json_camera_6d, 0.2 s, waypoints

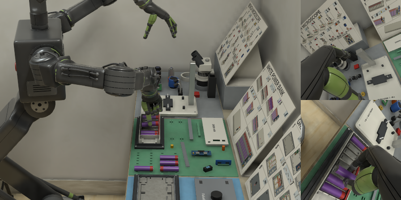R 0 88 1943, 12 98 16, 5 -17 98, 5, tips 15 32 124, 16 60 125, 7 45 62, -10 42 56, -22 42 51. L 38 -262 2028, -1 90 43, -98 7 -16, 96, tips 15 12 123, 21 -106 124, 4 -106 125, -13 -107 122, -28 -104 102. Base. Camera 1743, 1 -90 -43
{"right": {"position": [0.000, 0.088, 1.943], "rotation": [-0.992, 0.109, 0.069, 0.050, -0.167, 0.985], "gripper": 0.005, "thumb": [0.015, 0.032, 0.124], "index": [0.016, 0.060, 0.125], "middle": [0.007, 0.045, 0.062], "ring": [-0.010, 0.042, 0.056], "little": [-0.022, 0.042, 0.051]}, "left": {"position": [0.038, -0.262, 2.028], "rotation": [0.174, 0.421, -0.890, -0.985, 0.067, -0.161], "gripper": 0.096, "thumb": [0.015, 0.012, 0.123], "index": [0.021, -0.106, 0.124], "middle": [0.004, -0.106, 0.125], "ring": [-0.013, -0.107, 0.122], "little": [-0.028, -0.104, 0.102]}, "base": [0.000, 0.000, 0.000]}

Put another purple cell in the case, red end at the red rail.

{"right": {"position": [-0.003, 0.095, 1.944], "rotation": [-0.991, 0.106, 0.076, 0.058, -0.168, 0.984], "gripper": 0.000, "thumb": [0.016, 0.043, 0.121], "index": [0.017, 0.049, 0.122], "middle": [0.007, 0.045, 0.063], "ring": [-0.010, 0.042, 0.056], "little": [-0.021, 0.042, 0.051]}, "left": {"position": [0.038, -0.261, 2.028], "rotation": [0.174, 0.421, -0.890, -0.985, 0.068, -0.161], "gripper": 0.096, "thumb": [0.015, 0.012, 0.123], "index": [0.021, -0.106, 0.124], "middle": [0.004, -0.106, 0.125], "ring": [-0.013, -0.107, 0.122], "little": [-0.028, -0.104, 0.102]}, "base": [0.000, 0.000, 0.000]}
